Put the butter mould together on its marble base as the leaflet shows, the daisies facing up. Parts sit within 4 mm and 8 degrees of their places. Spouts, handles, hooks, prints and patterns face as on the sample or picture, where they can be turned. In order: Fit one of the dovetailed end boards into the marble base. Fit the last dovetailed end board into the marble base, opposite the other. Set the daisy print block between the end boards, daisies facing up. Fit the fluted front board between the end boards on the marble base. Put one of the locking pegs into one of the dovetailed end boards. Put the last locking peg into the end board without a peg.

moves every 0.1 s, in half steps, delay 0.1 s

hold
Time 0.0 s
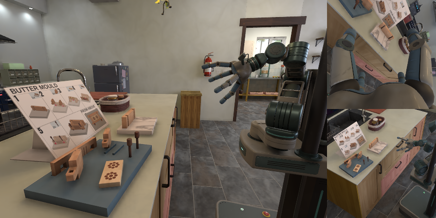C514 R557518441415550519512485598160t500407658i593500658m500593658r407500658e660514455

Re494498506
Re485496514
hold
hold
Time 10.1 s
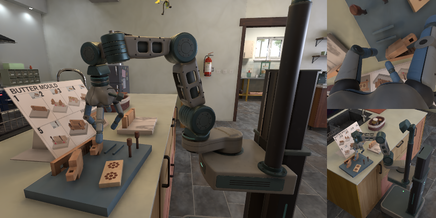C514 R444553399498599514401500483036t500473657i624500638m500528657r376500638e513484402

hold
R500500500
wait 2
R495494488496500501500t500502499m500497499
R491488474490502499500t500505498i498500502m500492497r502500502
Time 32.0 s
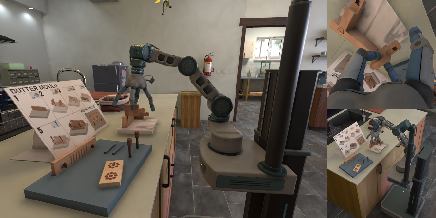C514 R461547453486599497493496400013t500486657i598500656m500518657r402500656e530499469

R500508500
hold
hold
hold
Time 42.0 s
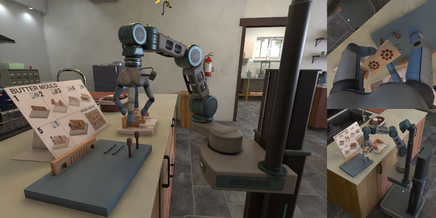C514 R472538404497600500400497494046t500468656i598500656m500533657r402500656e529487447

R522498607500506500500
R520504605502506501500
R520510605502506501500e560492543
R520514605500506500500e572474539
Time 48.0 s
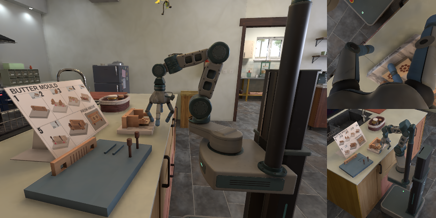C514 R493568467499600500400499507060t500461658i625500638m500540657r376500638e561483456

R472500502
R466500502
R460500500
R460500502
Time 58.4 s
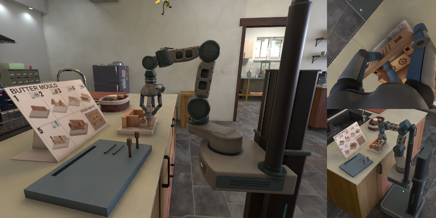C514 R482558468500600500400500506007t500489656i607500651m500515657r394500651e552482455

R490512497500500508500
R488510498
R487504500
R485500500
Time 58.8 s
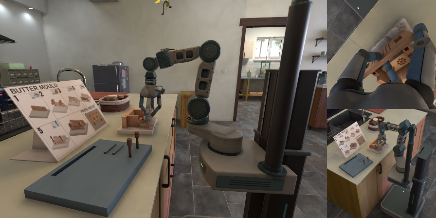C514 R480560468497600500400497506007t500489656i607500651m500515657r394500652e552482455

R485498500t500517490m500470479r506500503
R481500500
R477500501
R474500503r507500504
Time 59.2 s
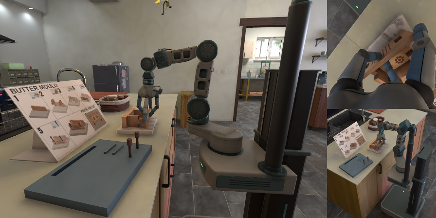C514 R476560468497600500400497506007t500489656i607500651m500515657r394500651e547481456

R474500503
R475498501
R479498500
R487500500
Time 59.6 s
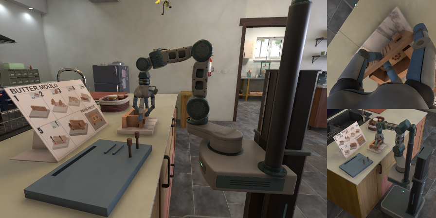C514 R471560469497600500400497506007t500489656i607500651m500515657r394500651e542481456

R496500501499500502500
hold
hold
Rt500513493i495500503m500476485r505500503
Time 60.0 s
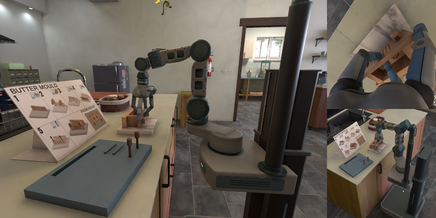C514 R470560469496600500400496507009t500488657i607500650m500515657r393500651e542481456

Rt500505498i498500501m500492496r502500501
Rt500499500i499500500m500501500r501500500
Rt500497500i499500500m500503500r501500500
Rt500495500i499500500m500505500
Rt500486500i505500497m500513500r491500494
Rt500486500i513500491m500510500r490500494
Rt500491500i512500492m500506500r487500491
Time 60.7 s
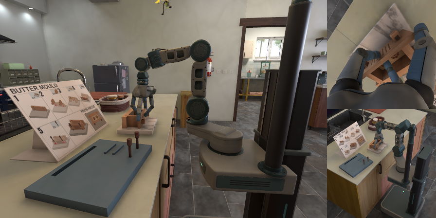C514 R470560469496600500400496506027t500478657i609500649m500524657r390500649e542481456

Rr489500492
Ri506500496
R500496500i505500496r496500496
R500482500
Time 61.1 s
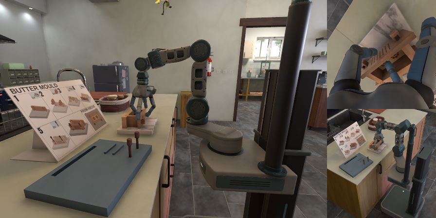C514 R470560469496600500400496506036t500472657i621500641m500527657r378500640e542481456

R500466494502498501500i502500498
R503458470503486505500r499500499
R504460440505472510500e537502495
R507472423509456513500
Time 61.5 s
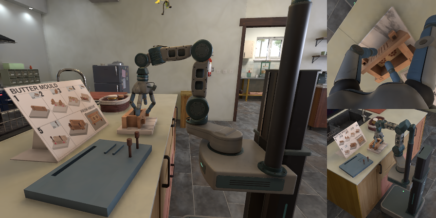C514 R470553465493600501400493500036t500472657i624500638m500527657r377500639e547481455

R508482419512444516500
R506490418514440517500
R506492418514440515500
R506494418515440513500
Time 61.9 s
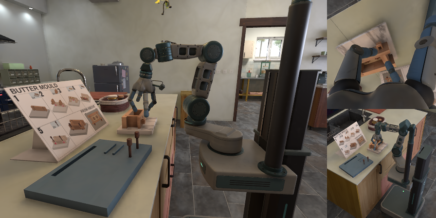C514 R471549448480598505410484460036t500472657i624500638m500527657r376500638e555483456

R506494418515438511500
R506494418515438511500
R505496416516438509500
R505498416517438507500
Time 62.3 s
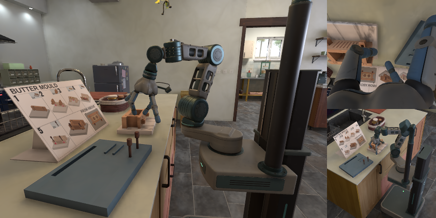C514 R472548430469595504439484422036t500472657i624500638m500527657r376500638e553486460

R505498416515440507500
R505500414515440505500
R507500414515438505500
R505502416513442504500
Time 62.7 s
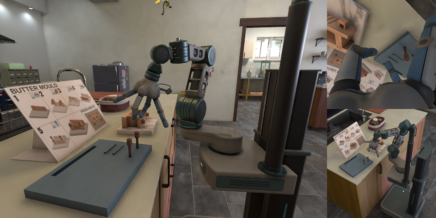C514 R473548412464593500480493402036t500472657i624500638m500527657r376500638e544486459

R505504422510448503500
R505508437506464502500
R503508455504482501500
R501506477500494500500
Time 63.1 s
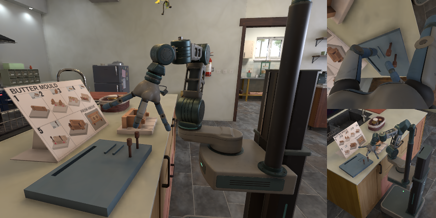C514 R474549397463593495513500401036t500472657i624500638m500527657r376500638e539484454

R500502492
hold
hold
hold
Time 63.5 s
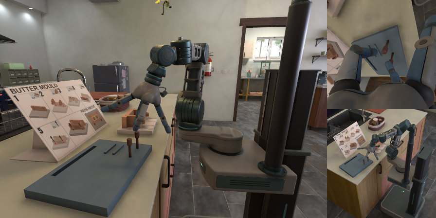C514 R474550395463593494514500401036t500472657i624500638m500527657r376500638e539484454

hold
hold
hold
R502516499
R504532499501500502500
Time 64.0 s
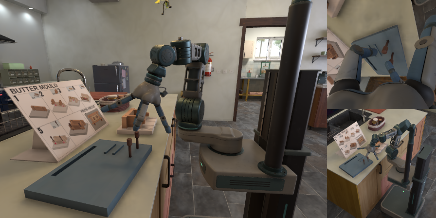C514 R474550395463593494514499401036t500472657i624500638m500527657r376500638e539484454

R504540501
R504536501
R502522501
hold
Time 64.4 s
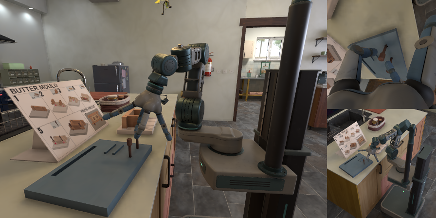C514 R475558395462592495514500401036t500472657i624500638m500527657r376500638e539484454

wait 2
Rt500504500m500496500
hold
Rt500504500m500496500
Rt500504500m500496500
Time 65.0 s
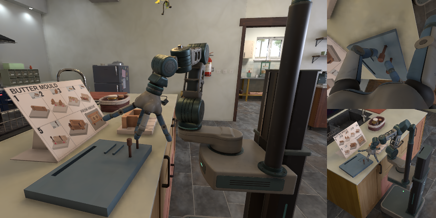C514 R475558394462592495514500401030t500475657i624500638m500524657r376500638e539484454

Rt500504500m500496500
Rt500504500m500496500
Rt500505500m500496500
Rt500505500m500496500
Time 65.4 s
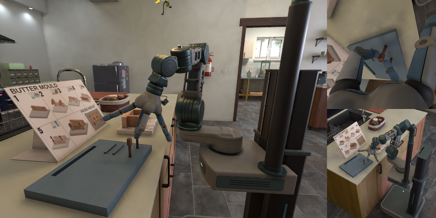C514 R475558394462592495514500401021t500480657i624500638m500520657r376500638e539484454

Rt500505500m500496500
Rt500505500m500496500
Rt500504498m500494497
Rt500510493i497500503m500482489r503500503
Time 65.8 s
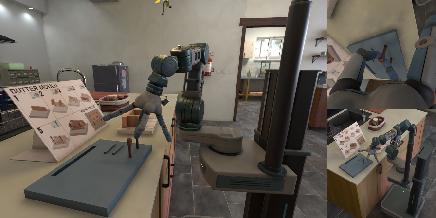C514 R475558394462592495514500401014t500484658i624500638m500518658r376500638e539484454

Rt500517488i494500506m500471481r506500506
Rt500518489i493500506m500471481r507500506
R500490500i492500506r508500506
R500472500i493500506r507500506
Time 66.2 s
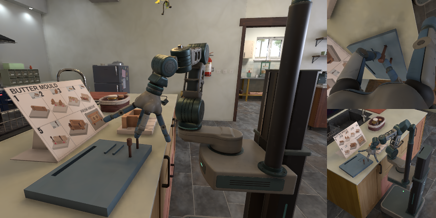C514 R475558394462592495514500401011t500485656i618500644m500515656r382500644e539484454

R501458517i493500505r507500505
R500452548500504500500i493500505r507500505
R499454577501510498500
R500462596501514498500i495500503r505500503
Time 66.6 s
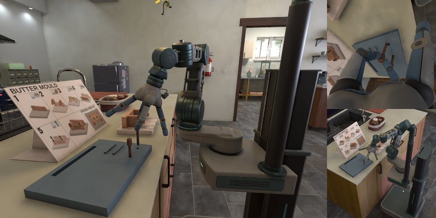C514 R475550399462592495513500401011t500485656i611500649m500515656r389500649e540485458

R499470604501516498500
R500474609501518498500
R498476608502520499500i497500502r503500502
R499476606502520501500i496500502r504500502
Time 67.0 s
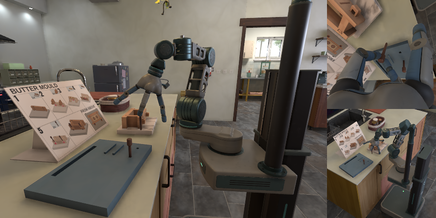C514 R475542423463593499500499400011t500485656i606500652m500515656r394500652e552488467

R498478608502520501500
R500480611500518500500
R498482608500518500500i498500501r502500501
R498482608502518501500i497500501r503500501
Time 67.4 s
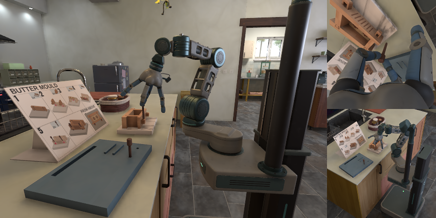C514 R475538443464593504488500401011t500485656i602500654m500515656r398500654e562488466

R498482608502520501500
R500484611502520501500
R500488609501516502500i498500501r502500501
R500492602501514502500
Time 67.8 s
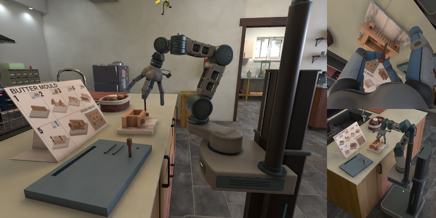C514 R475534470465593510473501404011t500485656i599500655m500515656r401500655e568484460

R501500580499510502500
R498512547
R500516521502502501500
R500508506
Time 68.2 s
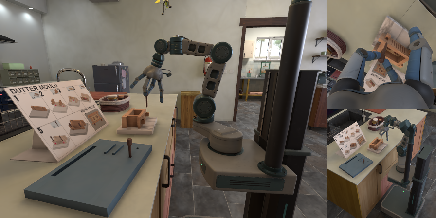C514 R475535484465593512468500405011t500485656i598500656m500515656r402500656e567483459

R500502500
hold
hold
hold
hold
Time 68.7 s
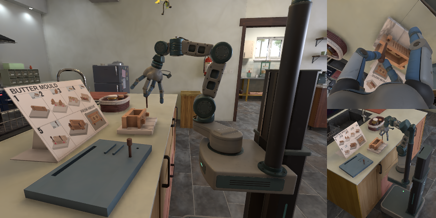C514 R475536485465593513468501405011t500485656i597500656m500515656r402500656e567483459

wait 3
R498508501496500499500
R496518501495502496500
R496526501
R498530499498500499500
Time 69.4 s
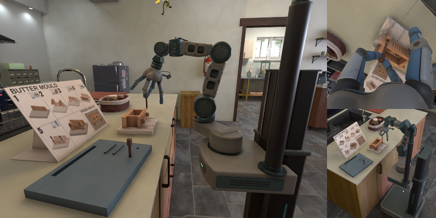C514 R474537485466593511467499406011t500485656i597500656m500515656r402500656e566482460

R501526498
R502524501e501498509
R500526500
R500530500
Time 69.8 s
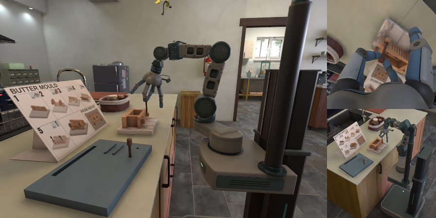C514 R474544485466594510467499406011t500485656i597500656m500515656r402500656e566482461

R500536500
R500544500
R500544500
R500540500
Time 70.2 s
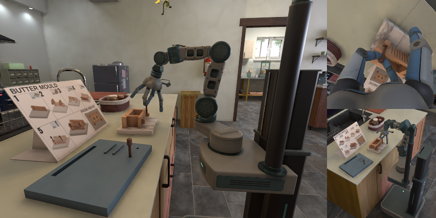C514 R474549485466593511467499406011t500485656i597500656m500515656r403500656e566482461

R498534499
R498522499
R500512500
R500506500
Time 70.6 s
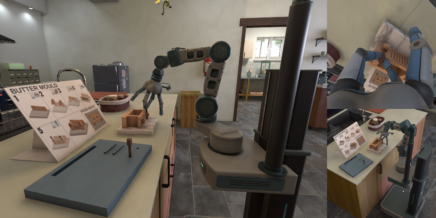C514 R474553485465593511467499406011t500485656i597500656m500515656r403500656e566482461

R500506500
R500506500
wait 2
Rt500509495m500485492
Rt500500499m500501500
Rt500498500m500502500
Rt500496500m500504500
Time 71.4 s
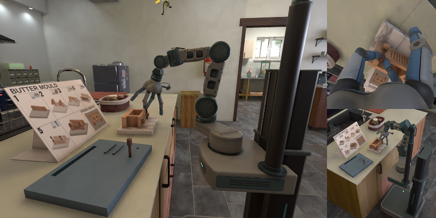C514 R474553485466593511467499406014t500484656i597500656m500517656r403500656e566482461

Rt500491501i508500496m500509500r492500496
Rt500489501i515500491m500511500r485500491
Rt500492501i515500491m500507501r485500491
Rt500497501i514500490r486500490
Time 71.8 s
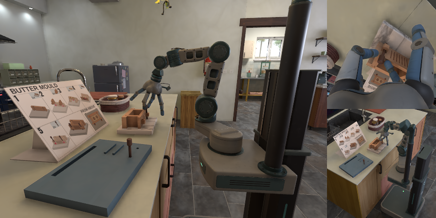C514 R474554485466594510467499406034t500473657i609500649m500527657r391500649e565482461

R500490500i512500491r488500491
R500472500i509500493r489500492
R500460481500498500500
R497456449500496500500i504500497
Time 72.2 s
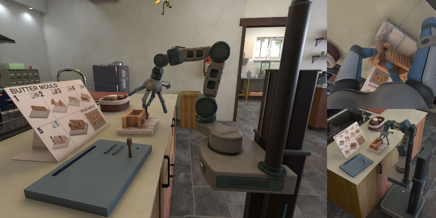C514 R474549483466594510468499405035t500473657i621500641m500527657r378500640e566482461

R496464417501492498500i503500497r498500498
R495476400501486498500r499500499
R495488392501480498500
R496494390501480498500
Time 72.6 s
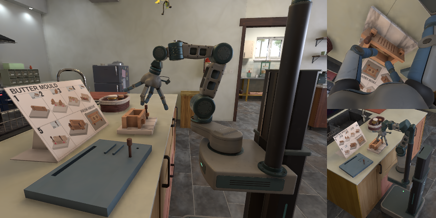C514 R473543464466594508477499403035t500473657i623500638m500527657r376500638e567484462

R497498388498480499500
R497498388498480499500i500500501
R499500389500480500500
R497502388500480500500i501500500
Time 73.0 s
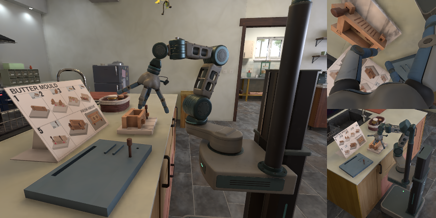C514 R473543440465594502491499400035t500473657i624500638m500527657r376500638e560486465

R497504388500480500500
R497504388500478500500
R497506388500478500500
R496508390499480502500
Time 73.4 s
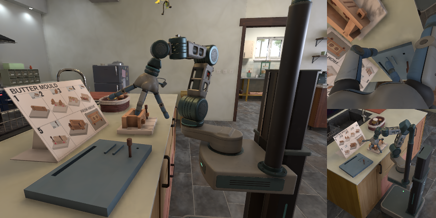C514 R472544416465594498506500400035t500473657i624500638m500527657r376500638e548485462

R496510390499480502500
R496510390499480502500
R497512393499482502500
R498518399499484502500
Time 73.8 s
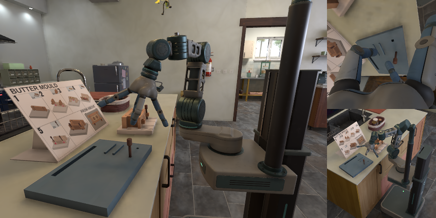C514 R471546392465593493520500402035t500473657i624500638m500527657r376500638e537482451

R498518418499488502500
R498518445498492501500
R499512468
R500506487
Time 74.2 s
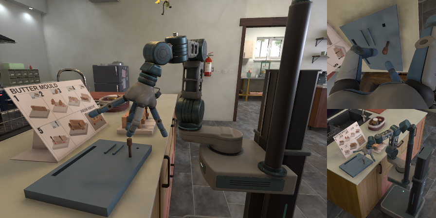C514 R470550379464593491526500403035t500473657i624500638m500527657r376500638e533481443

R499502496500500500500
R499500502
hold
hold
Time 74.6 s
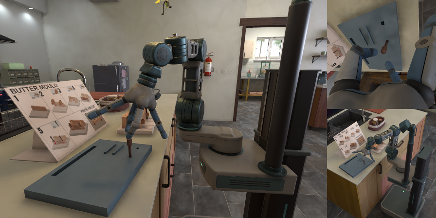C514 R470550379464593491526500403035t500473657i624500638m500527657r376500638e533481442

hold
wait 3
R502516501
R501532502
R501538502
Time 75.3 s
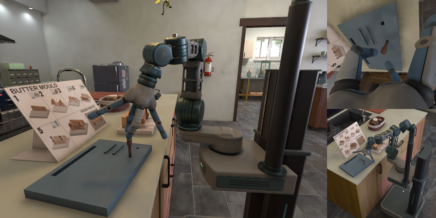C514 R470552379464593491526500403035t500473657i624500638m500527657r376500638e533481442

R501534502499500502500
R502522501
hold
hold
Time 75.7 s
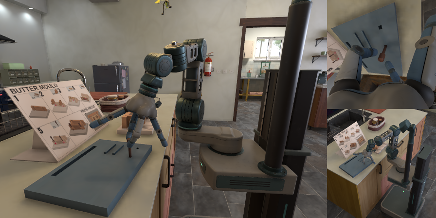C514 R471558379463593491526500403035t500473657i624500638m500527657r376500638e533481442

hold
Rt500505500m500495500
hold
Rt500505500
Rt500505500m500495500
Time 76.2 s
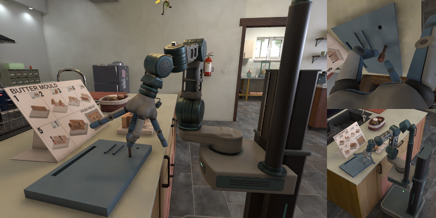C514 R471558379463593490526500403027t500477657i624500638m500523657r376500638e533481442

Rt500505500m500495500
Rt500505500m500495500
Rt500505500m500495500
Rt500505500m500495500
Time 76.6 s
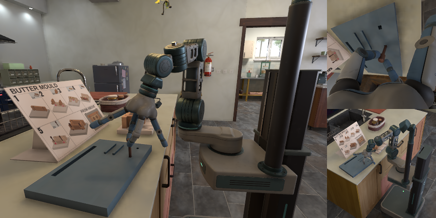C514 R471558379463593490526500403016t500483658i624500638m500518658r376500638e533481442

Rt500503499m500495498
Rt500510494i497500503m500483491r504500503
Rt500517489i494500506m500473482r507500506
Rt500519488i493500506m500470480
